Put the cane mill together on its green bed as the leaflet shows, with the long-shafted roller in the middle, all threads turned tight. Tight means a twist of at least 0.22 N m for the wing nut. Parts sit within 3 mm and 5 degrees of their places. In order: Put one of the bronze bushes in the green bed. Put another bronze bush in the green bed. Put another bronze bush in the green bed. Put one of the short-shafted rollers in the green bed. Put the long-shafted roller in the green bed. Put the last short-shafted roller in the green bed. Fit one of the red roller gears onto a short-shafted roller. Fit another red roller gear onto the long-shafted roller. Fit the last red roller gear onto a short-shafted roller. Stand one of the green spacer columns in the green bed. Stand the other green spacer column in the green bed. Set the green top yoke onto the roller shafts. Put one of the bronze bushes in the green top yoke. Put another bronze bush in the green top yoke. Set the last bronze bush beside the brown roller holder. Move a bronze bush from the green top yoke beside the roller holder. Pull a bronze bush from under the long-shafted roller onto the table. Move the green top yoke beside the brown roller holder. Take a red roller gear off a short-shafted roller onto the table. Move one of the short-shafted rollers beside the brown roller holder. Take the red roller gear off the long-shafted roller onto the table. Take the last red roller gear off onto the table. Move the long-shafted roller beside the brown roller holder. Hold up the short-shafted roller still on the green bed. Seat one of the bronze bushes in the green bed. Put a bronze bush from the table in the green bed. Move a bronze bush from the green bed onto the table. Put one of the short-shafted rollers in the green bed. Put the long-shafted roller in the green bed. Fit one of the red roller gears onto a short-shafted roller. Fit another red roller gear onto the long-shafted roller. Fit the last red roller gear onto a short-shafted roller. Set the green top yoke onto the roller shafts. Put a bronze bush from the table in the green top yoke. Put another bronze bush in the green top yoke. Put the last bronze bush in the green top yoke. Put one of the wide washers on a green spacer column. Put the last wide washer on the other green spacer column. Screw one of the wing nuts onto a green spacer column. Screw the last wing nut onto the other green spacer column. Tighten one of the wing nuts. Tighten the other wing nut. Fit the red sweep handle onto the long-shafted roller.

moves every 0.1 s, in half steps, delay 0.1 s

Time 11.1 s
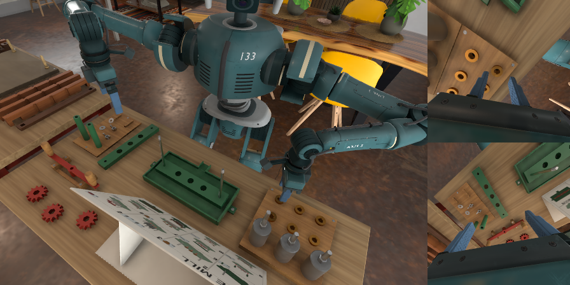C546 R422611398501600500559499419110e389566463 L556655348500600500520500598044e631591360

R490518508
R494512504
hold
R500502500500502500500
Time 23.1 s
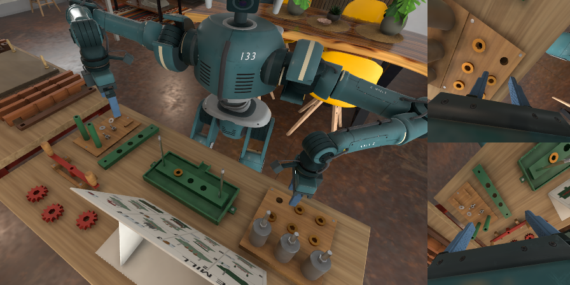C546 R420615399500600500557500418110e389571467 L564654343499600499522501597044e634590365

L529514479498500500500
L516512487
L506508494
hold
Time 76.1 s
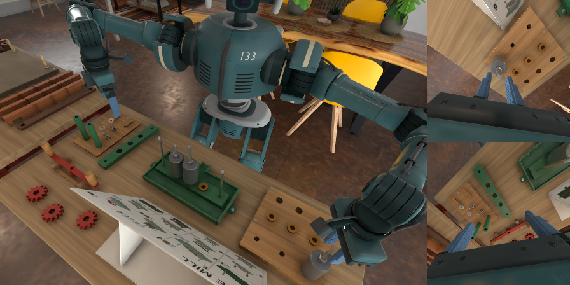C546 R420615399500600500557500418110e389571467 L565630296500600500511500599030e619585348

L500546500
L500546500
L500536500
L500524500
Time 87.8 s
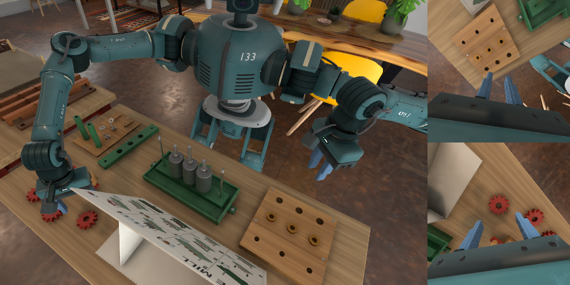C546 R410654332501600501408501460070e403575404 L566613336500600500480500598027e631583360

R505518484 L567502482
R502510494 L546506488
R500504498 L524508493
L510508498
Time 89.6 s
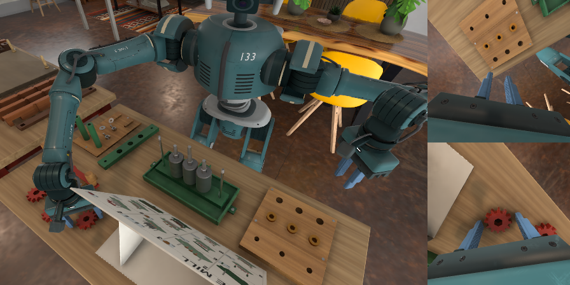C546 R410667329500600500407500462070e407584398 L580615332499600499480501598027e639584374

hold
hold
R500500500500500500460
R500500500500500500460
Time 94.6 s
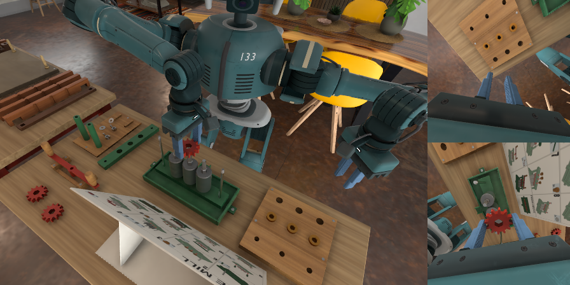C546 R488612352500600500443500418056e428545396 L580615332500600499480501598027e639584374

R540530513500490500500
R526530507500494498500
R516528505500496498500
R508520502
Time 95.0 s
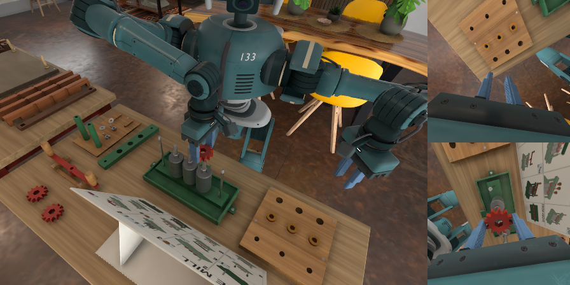C546 R494618354500600500447500415056e431546393 L580615332499600499480501598027e639584373

R502512500
R500504500
hold
hold
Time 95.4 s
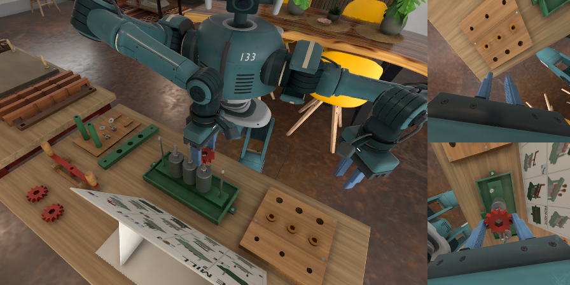C546 R495620354501600500447500415056e432548392 L580615332499600499480501598027e639584373

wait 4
R500502500
R500504500500500502500
R500508502
R500510502
R500510502
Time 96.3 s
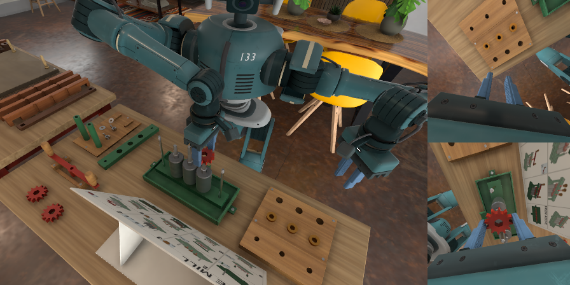C546 R495621355500600500447500415056e432548391 L580615332499600499480501598027e639584374

R500510500
R500510500
R500510500
R500510500
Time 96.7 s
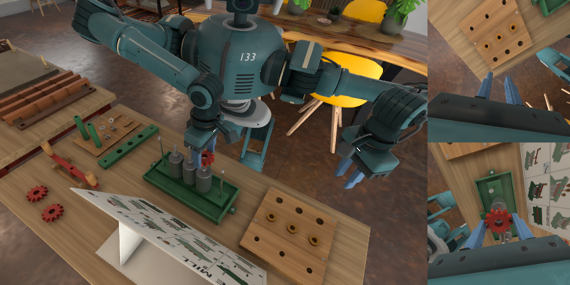C546 R495624355500600500447500415056e432549391 L580615332499600499480501598027e639584374

R500510500
R500510502
R500510502
R500510500498500502500
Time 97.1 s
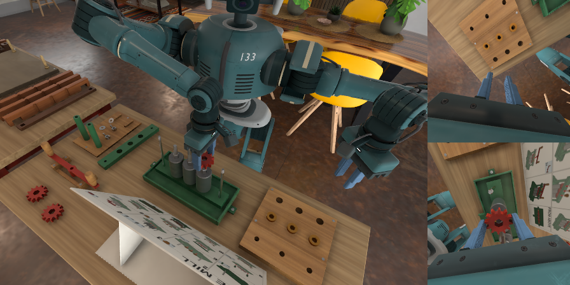C546 R495626355500600500447500415056e432550390 L580615332499600499480501598027e639584374

R500508500
R500508500500500500500
R500510500
R500510498
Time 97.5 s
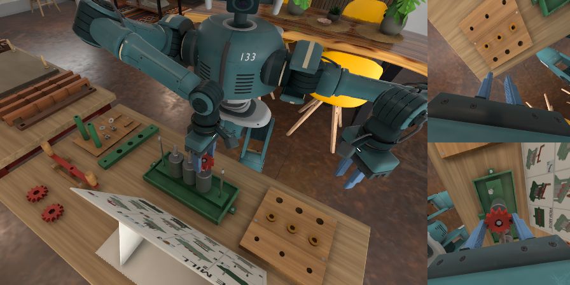C546 R495628355499600499447499415056e433551389 L580615332499600499480501598027e639584374

R500510500
R500510500
R500510500
R500508500
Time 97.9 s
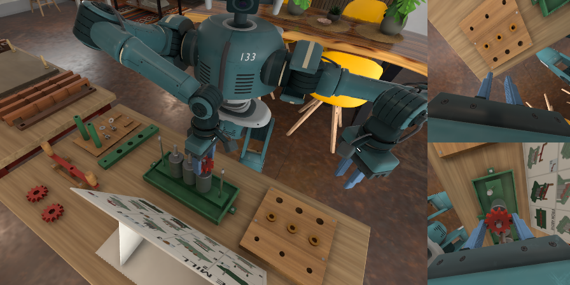C546 R495631355499600499447499415056e433552389 L580615332499600499480501598027e639584374

R500508500
R500510500
R500510500
R500510500
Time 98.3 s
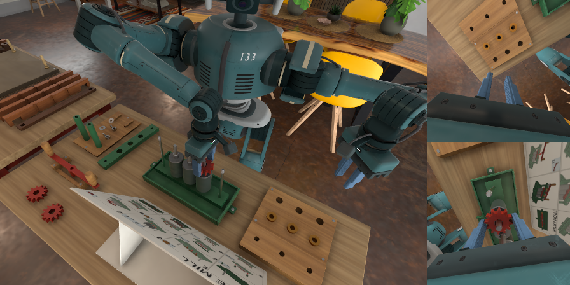C546 R495633355499600499447499415056e433553388 L580615332499600499480501598027e639584374

R500510500
R500510500
R500510500
R500508500
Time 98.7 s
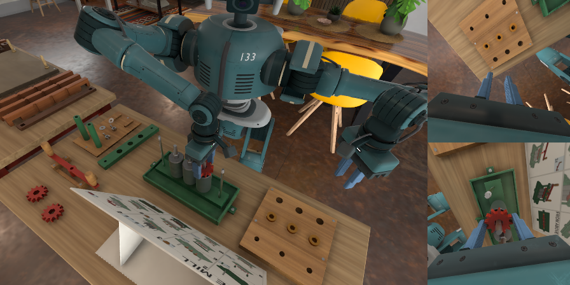C546 R495636355499600499447499415056e433554387 L580615332499600499480501598027e639584374

R500508500
hold
R500502500
hold
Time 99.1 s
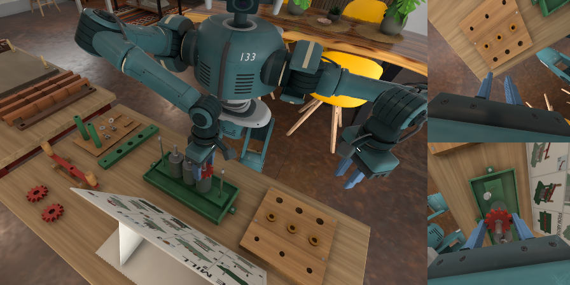C546 R495637355499600499447499415056e433555387 L580615332499600499480501598027e639584374

hold
R500502500500500500511
hold
hold
hold
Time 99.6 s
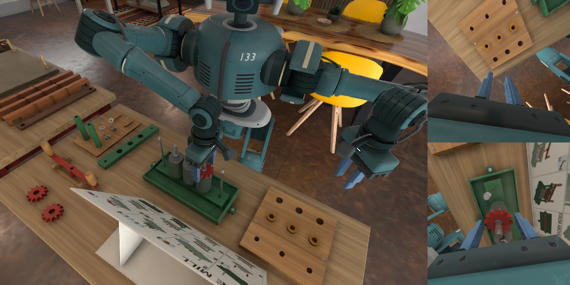C546 R495637355499600500447499415067e433555387 L580615332499600499480501598027e639584374

R500492500
R500480500
R500460500
R500440500e497468518
R498434500500500500503
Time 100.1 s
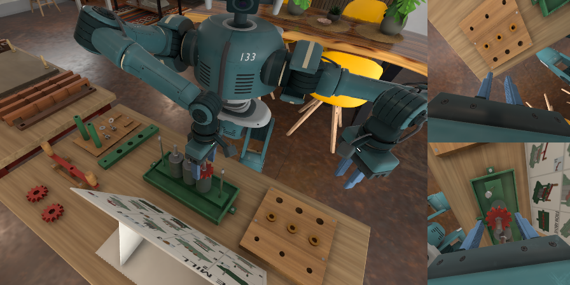C546 R495633355499600500447499415067e433553388 L580615332499600499480501598027e639584374

R496440500
R492452502
R486458503
R480466503
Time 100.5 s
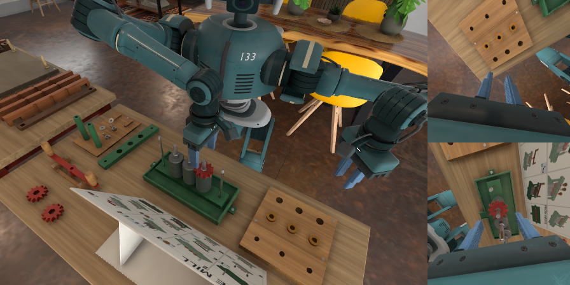C546 R494620355499600499447499415070e432547392 L580615332499600499480501598027e639584374

R474470503500498500500
R468476503
R460482503
R454488502
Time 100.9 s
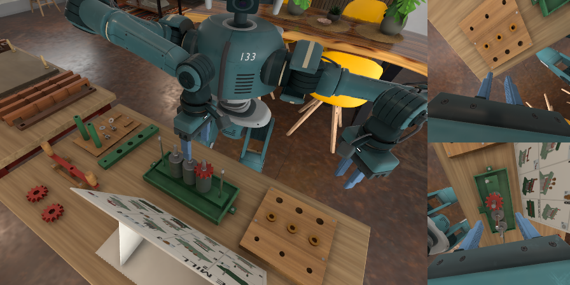C546 R489613355499600499448499415070e427545396 L580615332499600499480501598027e639584374

R450494502500498500500
R444498502
R440502500e463506529
R436508498500498500500e463508529
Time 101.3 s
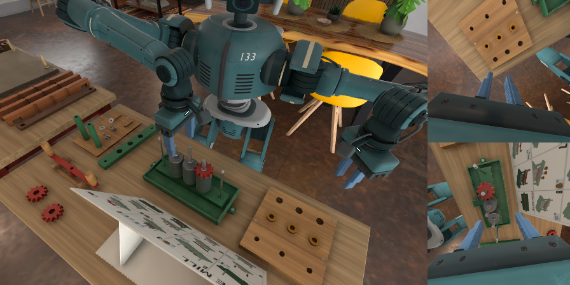C546 R478611356500600499449499414070e419546401 L580615332499600499480501598027e639584374

R432512496
R426518497
R422522495500498500500
R418526493
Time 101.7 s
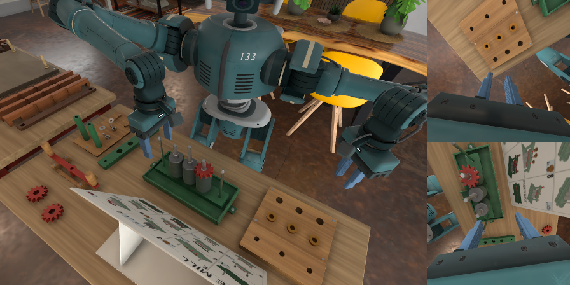C546 R463614355500600499450499414070e410550408 L580615332499600499480501598027e639584374

R414528489500498502500
R409534487502496502500
R405538485e473528525
R403542483500498500500e475526525
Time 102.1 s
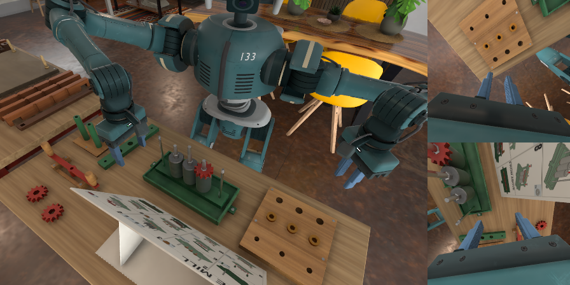C546 R444620353500600500452499412070e402556414 L580615332499600499480501598027e639584374

R403542481498498500500
R405546479
R405548475500498502500
R405548473500496502500 L500500500
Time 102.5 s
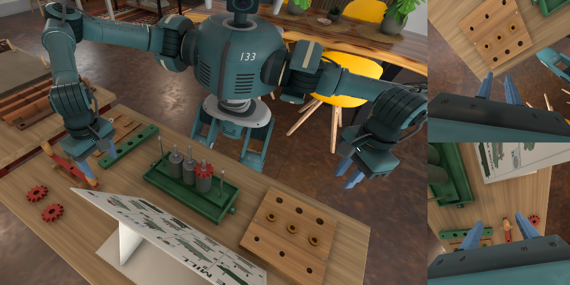C546 R423630349500600499453500412070e397563419 L580615332499600499480501598027e639584374

R407548473
R409550471498498500500
R415550469498496502500
R421548469
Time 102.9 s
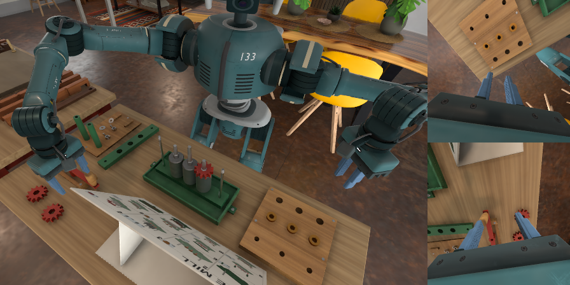C546 R403640343500600500455500411070e396571417 L580615333499600499480501598027e639584374

R431546470500498500500
R443544474500498500500
R457540476
R469534481
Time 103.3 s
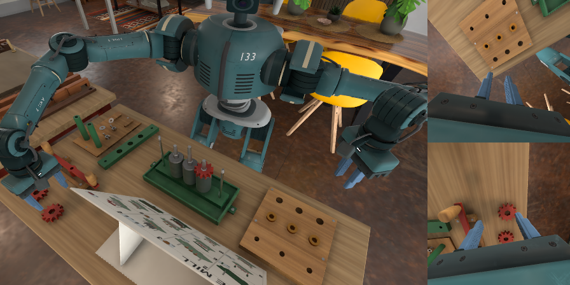C546 R388651337500600500456500410070e399579409 L580615332499600499480501598027e639584374

R480532487
R488526492
R494516494
R498508496
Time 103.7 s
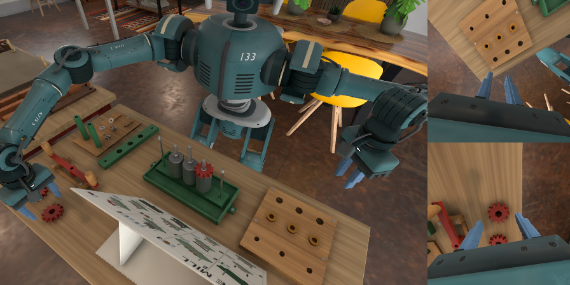C546 R383658334500600500457500410070e402585405 L580615332499600499480501598027e639584374

hold
hold
hold
hold
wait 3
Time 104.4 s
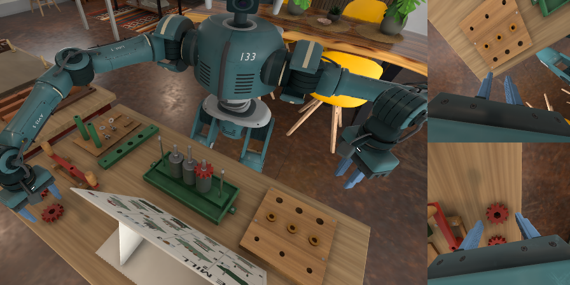C546 R382659334500600500457500410070e402586404 L580615332499600499480501598027e639584374

R502508502500498500500
R502516504
R502528504
R502534502
R502530500
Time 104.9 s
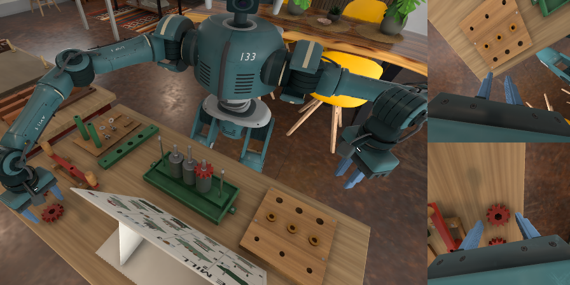C546 R383662334500600500457500410070e402587404 L580615332499600499480501598027e639584374

R502520500
R500512500
R500508500
hold
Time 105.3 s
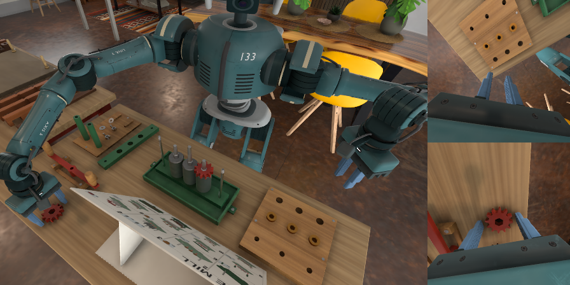C546 R383667334500600500457500410070e403590404 L580615332499600499480501598027e639584374

hold
R500500500500498500460
R500500500500498500460
R500500500500500500460
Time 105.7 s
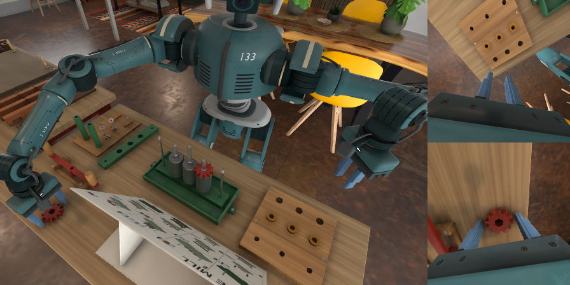C546 R383667334500600500458500409066e403590403 L580615332499600499480501598027e639584374

R500500500500500500460
R500500500500500500490
R500500500500500500490
R500500500500500500490
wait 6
R500488500
R502474500
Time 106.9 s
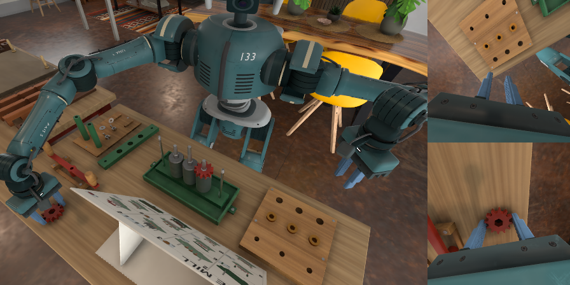C546 R383667334500600500458500409056e403590403 L580615332499600499480501598027e639584374

R502458502e492468508
R504448504500502500500
R508446506
R512450508500502500500
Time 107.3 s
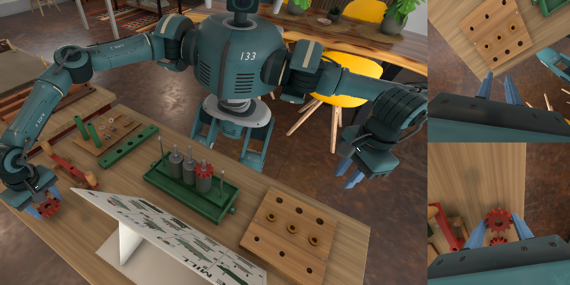C546 R384658335500600500457499410056e401585405 L580615332499600499480501598027e639584374

R516452511500502500500
R518454513500504500500
R523456515
R529458517500504498500
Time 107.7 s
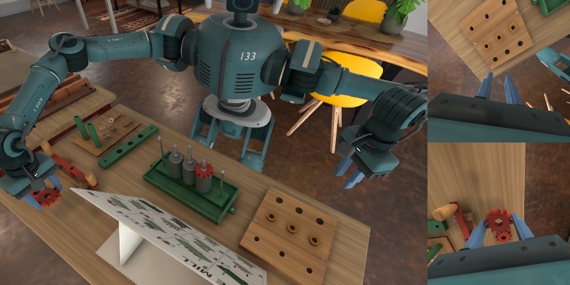C546 R387648337499600499456499410056e398578410 L580615332500600499480501598027e639584374

R533460517500504498500
R537462519500504500500
R543462522500506500500
R549462524500506500500
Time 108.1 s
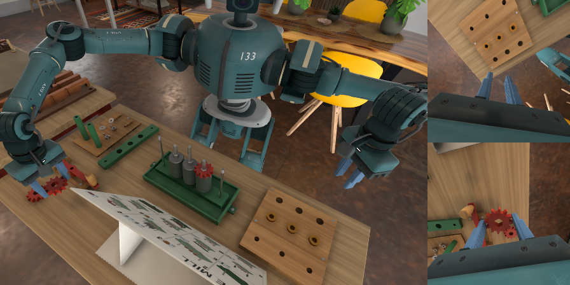C546 R395640341499600499453499412056e396572415 L580615332500600499480501598027e639584374

R553464524500506498500
R559466524502506498500e501472516
R565466526502506500500
R571466527500508500500
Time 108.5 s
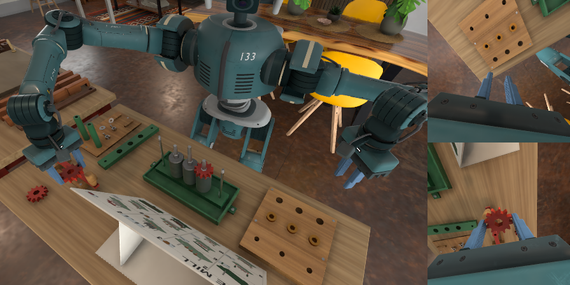C546 R409631348499600499448499414056e395565421 L580615332500600499480501598027e639584374

R575466527500508498500
R579468527500508498500
R583470525500508500500
R587470523502508500500
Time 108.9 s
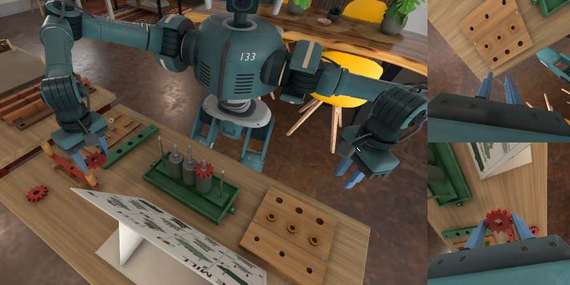C546 R423625353500600499444499417056e395562423 L580615332500600499480501598027e639584373

R591472523502510500500e519470483
R593474521500510498500e525466479
R595476519500510498500
R595478517500510500500
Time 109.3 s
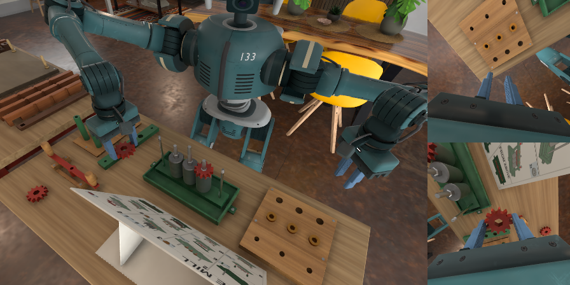C546 R443620358500600499438499422056e400556420 L580615332500600499480501598027e639584373

R593480515500508500500
R593480513500508498500
R590484509500510498500
R586488505500510500500e551472460
